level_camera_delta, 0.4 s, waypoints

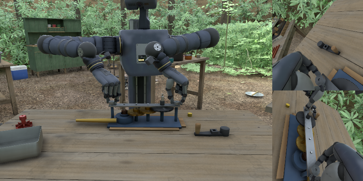R -101 264 783, -1 100 1, 84 1 -55, 11, tips 15 29 124, 15 64 125, 6 45 62, -10 43 56, -22 41 51. L 160 265 773, 0 100 1, -91 0 41, 10, tips 15 -29 124, 15 -63 125, 7 -45 62, -10 -43 56, -22 -41 51. Base. Camera 360, 0 27 96, 100 1 0

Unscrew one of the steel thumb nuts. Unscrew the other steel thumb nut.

R501500501499414499489t502512497i502487496m500500500r500499500l501499500 L500500500500414499490t503484495i503517494m500500500r500500500l501500500 B500500500
